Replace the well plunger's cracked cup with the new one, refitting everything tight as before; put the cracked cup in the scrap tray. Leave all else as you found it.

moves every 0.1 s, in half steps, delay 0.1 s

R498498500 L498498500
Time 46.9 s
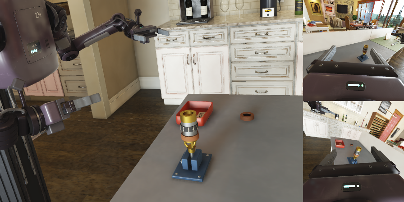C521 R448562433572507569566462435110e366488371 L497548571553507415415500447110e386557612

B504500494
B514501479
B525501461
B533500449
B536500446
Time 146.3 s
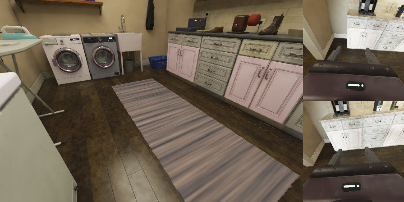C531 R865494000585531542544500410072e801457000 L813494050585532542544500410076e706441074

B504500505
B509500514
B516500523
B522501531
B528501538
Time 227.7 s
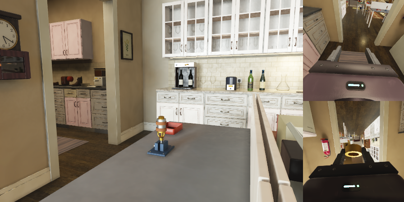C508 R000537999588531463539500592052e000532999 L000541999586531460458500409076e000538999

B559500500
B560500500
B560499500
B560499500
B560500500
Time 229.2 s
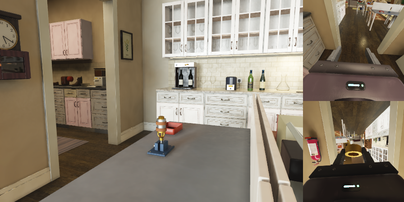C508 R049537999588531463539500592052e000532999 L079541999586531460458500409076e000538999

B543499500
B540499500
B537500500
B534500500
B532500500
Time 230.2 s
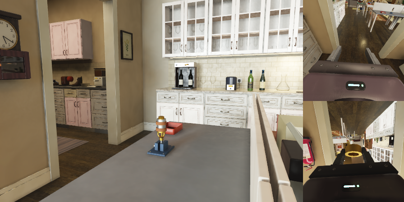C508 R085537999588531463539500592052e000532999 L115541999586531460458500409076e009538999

B510500500
B506500500
B503500500
hold
hold
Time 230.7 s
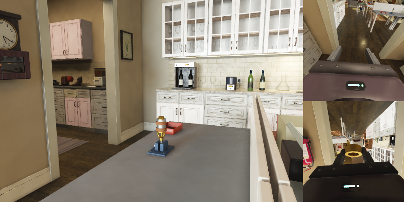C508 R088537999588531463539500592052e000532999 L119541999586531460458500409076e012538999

hold
hold
hold
B503500500
B507500500
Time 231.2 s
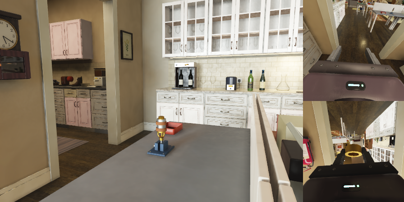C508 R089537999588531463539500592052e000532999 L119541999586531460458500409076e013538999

B510500500
B514500500
B518500500
B521500500
B524500500
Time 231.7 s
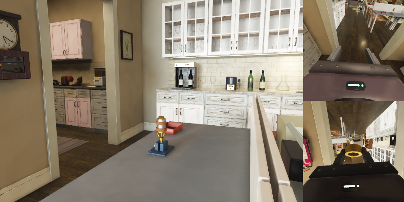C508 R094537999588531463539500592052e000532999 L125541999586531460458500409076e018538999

B528500499
B531501499
B534501500
B537500500
B540500500
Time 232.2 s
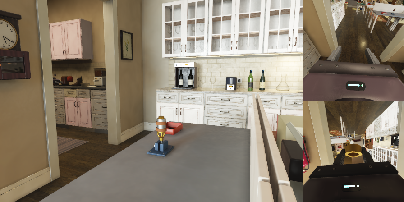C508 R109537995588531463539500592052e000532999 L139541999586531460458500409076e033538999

B543500500
B546500500
B548500499
B550501499
B552501499
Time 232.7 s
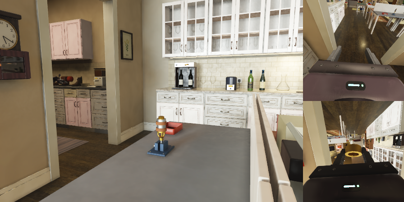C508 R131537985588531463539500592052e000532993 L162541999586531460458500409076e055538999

B553500500
B555500500
B557500500
B558500499
B559501499
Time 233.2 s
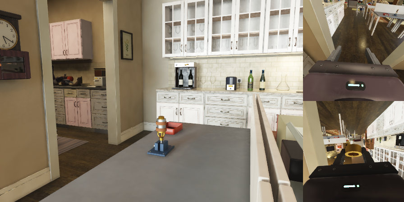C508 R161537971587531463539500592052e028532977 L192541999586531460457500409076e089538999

B559501499
B560500500
B560500500
B561501500
B560501499
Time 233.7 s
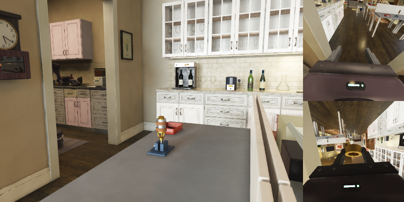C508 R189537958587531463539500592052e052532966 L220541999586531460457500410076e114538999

B560500499
B559500499
B558500500
B557500500
B556501500
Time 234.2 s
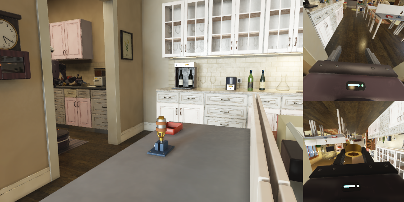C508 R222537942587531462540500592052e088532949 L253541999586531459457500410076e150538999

B555501499
B553500499
B551500500
B549500500
B546500500
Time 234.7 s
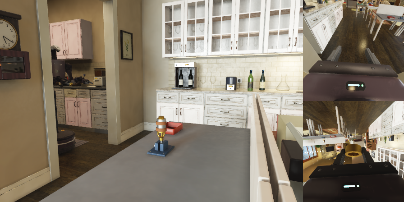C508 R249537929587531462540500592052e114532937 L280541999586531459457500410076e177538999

B543501499
B542501499
B538500500
B534500500
B532500500
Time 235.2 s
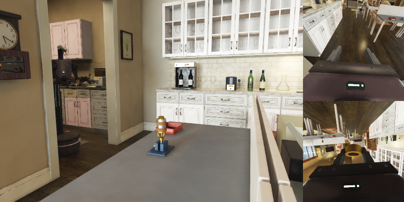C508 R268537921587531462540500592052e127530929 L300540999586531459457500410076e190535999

B531500500
B527500500
B523500499
B519500499
R488498504 B516500500
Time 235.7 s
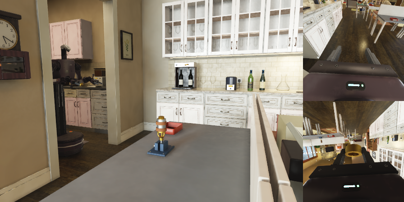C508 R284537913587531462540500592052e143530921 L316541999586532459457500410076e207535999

B512501500
B508500500
B505500500
hold
B502500500
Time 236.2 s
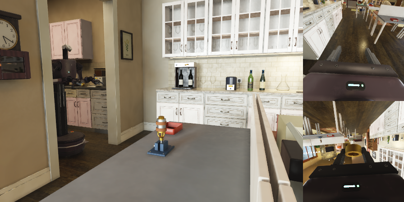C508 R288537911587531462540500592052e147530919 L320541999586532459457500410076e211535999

B505500500
B509500500
B513500500
B517500500
B520500500
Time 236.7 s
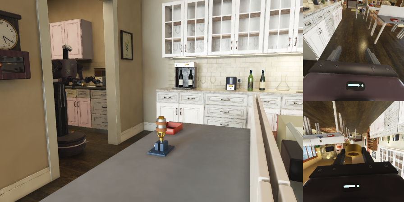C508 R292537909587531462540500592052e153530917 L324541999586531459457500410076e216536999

B522500500
B525500500
B528501500
B531501499
B534500499
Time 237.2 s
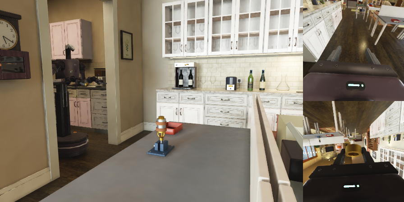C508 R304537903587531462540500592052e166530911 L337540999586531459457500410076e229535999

B537500500
B539500500
B540500500
B543500500
B547500500
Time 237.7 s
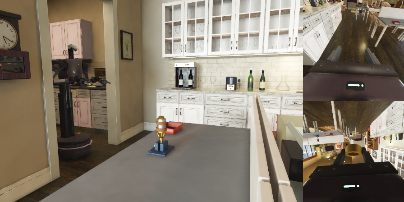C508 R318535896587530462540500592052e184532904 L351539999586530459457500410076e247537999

B550500499
B551501499
B551501500
B552500500
B554500499
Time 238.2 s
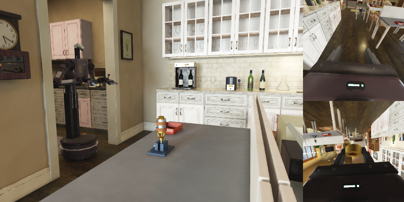C508 R349537882587531462540500592052e215532889 L381541992585531459456500410076e279538999

B556501499
B557501500
B557500500
B557500500
B558500499
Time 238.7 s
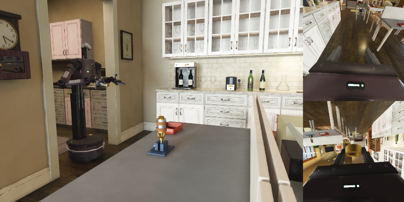C508 R378537868587531462540500591052e244532876 L410541978585532459456500410076e308538999

B558500499
R500498500 B558500500
B558501500
B558501499
B557500499
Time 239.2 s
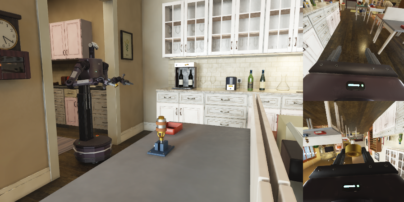C508 R407537853587531461541500591052e273532862 L439541964585531458456500410076e338538999

B556500500
B555500500
B554501500
B553501499
B551500499
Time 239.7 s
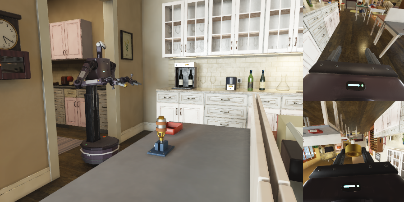C508 R434537840587531461541500591052e300532849 L467541950585531458456500410076e365538999

B549500500
B547500500
B545500500
B543500500
B541501499
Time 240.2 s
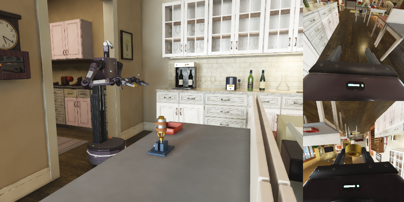C508 R456537829587531461541500591052e319532839 L489541940585531458456500410076e385538999

B538501499
B535500500
B533500500
B530500500
B527500500
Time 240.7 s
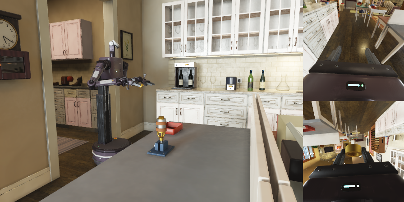C508 R475537820587531461541500591052e338532830 L508541931585531458456500410076e404538999

B524500500
B521500499
B518500500
B515500500
B511500500
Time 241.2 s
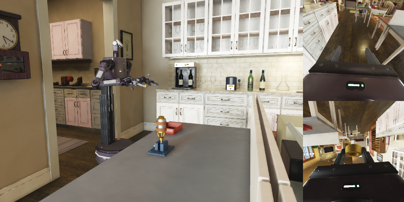C508 R487537814587531461541500591052e351532824 L521541924585531458456500410076e417538999

B508500500
B504500500
hold
B501498500
B502495500
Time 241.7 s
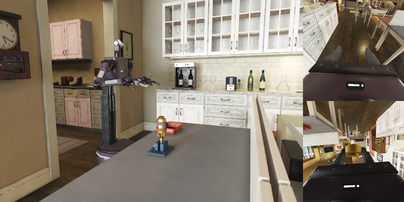C508 R490537812587531461541500591052e353532823 L523541923585531458456500410076e419538999

B504491500
B505487500
B507483500
B508480500
B509477499
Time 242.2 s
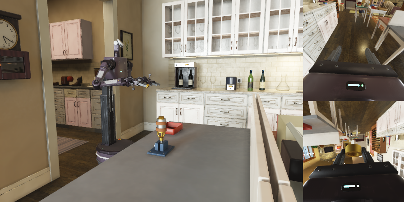C508 R489537805587531461541500591052e353532814 L523541916585531458456500410076e418538999

B510474499
B511471500
B513468500
B514465500
B515462499
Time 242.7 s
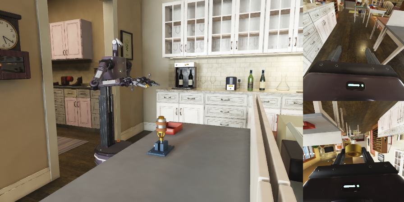C508 R488537788587531461541500591052e351532796 L521541898585531458455500410076e417538987

B516459499
B517456500
B518454500
B519451499
B520449499
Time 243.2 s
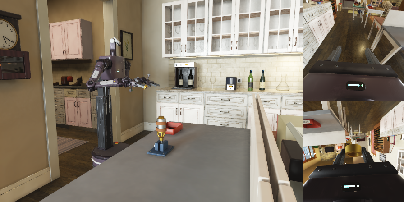C508 R486537765587531461541500591052e349532776 L519541875585531458455500411076e415538966

B521447500
B522444500
B523442499
B524441499
B524439499
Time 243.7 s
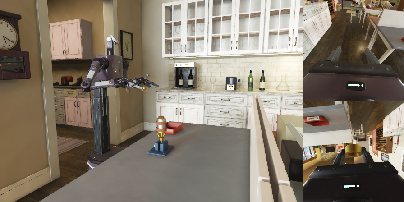C508 R482537728586531460542500591052e345532736 L516541838585531457455500411076e412538926

B525437499
B525436499
B526435500
B526434500
B526433499
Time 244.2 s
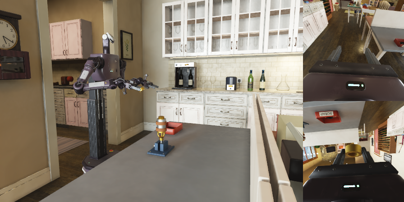C508 R478537690586531460542500591052e342532697 L513541800585531457455500411076e409538888

B526432499
B527432499
B527431499
B527431499
B527431500
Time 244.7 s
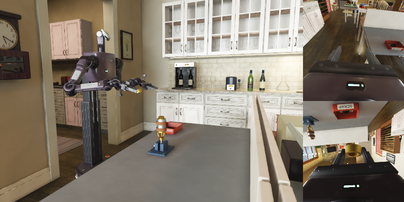C508 R474537648586531460542500591052e337532656 L509541758585531457455500411076e405538846

B527432500
B527432499
B527433499
B526433499
B526434499
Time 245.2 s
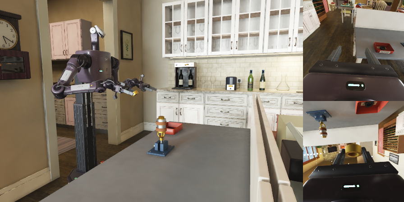C508 R470537611586531460542500591052e334532623 L505541721585531457454500411076e402538813

B526435499
B525436500
B524437500
B524439499
B523441499
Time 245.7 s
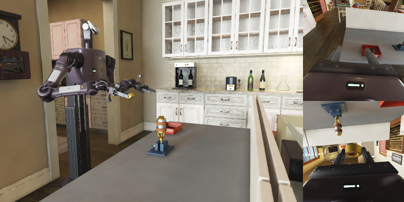C508 R466537568586531460543500591052e329532577 L501541678584531457454500411076e398538767

B523443499
B522444500
B521446500
B520449499
B519452499
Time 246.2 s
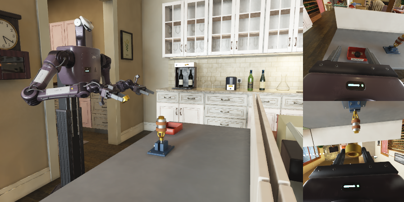C508 R462537534586531459543500590052e326532545 L498541644584531456454500411076e395538734

B518454500
B517456500
B516459499
B515462499
B514466500
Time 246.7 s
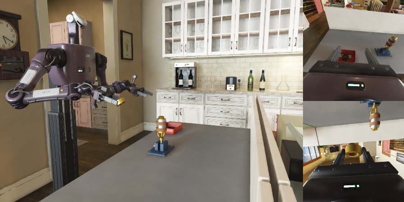C508 R459537507586531459543500590052e323532519 L495541617584531456454500411076e392538708

B513468500
B511471500
B510474500
B509478499
B507481499
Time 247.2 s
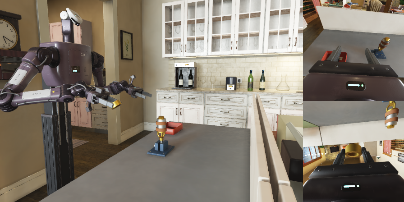C508 R458537491586531459543500590052e321532505 L493541601584531456454500411076e391538694

B506484500
B505488500
B504492500
B502495500
hold
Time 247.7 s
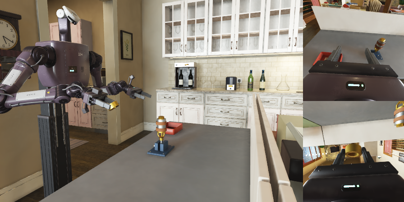C508 R456537482586531459543500590052e320532496 L492541592584531456454500411076e390538686

B506499500
B517500500
B528500500
B537500500
B545500500
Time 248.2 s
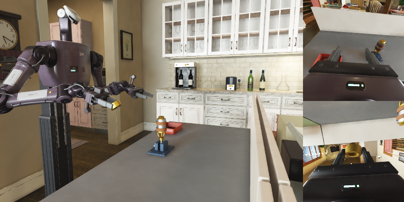C508 R461536479586531459543500590052e326532493 L497540589584531456454500411076e396538682

B549501501
B549501501
B547500500
B542500500
B534500500
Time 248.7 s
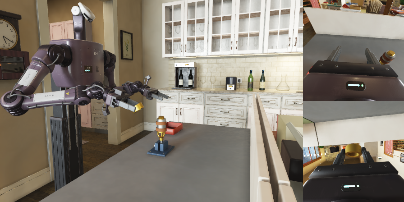C508 R489537466586531459543500590052e354532478 L524541575584532456454500411076e423538668

B524500500
B513500500
hold
hold
hold
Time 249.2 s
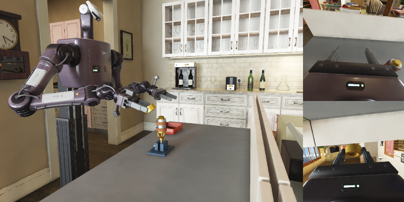C508 R496537462586531459543500590052e359532475 L532541571584531456454500411076e429537665

hold
hold
hold
hold
hold
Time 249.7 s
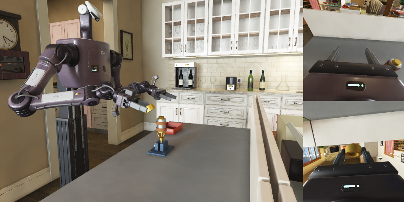C508 R496537462586531459543500590052e360532475 L532541571584531456454500411076e430538665

hold
hold
R498514506502498504500
R498532514502496508500
R496558524504494516500
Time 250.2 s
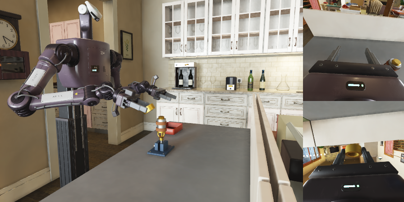C508 R496539462586532460542500591052e360532475 L532541572584531456454500411076e430538665

R496580532508494522500
R496594538510492524500
R494600540510490526500
R494602540510490528500
R494600540510490528500
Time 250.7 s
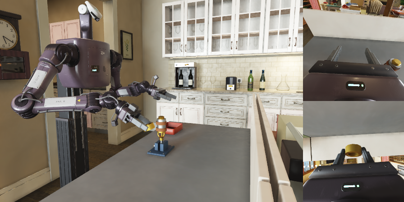C508 R496562471579552469536501593052e362536479 L532541572584531456454500411076e430538665

R492600540510490528500e528518516
R492598538508490528500e530518516
R492586532508492524500e530518518
R492572528508494520500
R494552518504496514500
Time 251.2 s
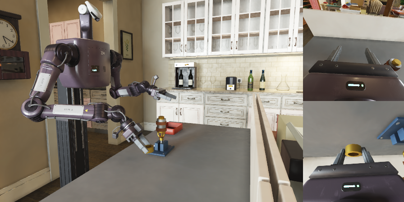C508 R494592481564575482526501596052e370542485 L532541572584531456454500411076e430538665

R496536510502496508500
R496528504502498504500
R498526502502498502500
R498522500
R498518500500500500500
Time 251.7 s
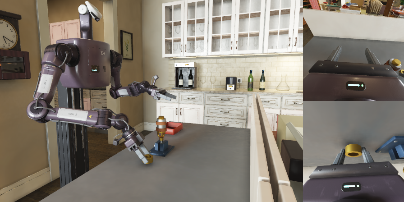C508 R494601483559579486524500597052e373543486 L532541572584531456454500411076e430538665

R496510500
hold
hold
R496504500500502502520
R496502500
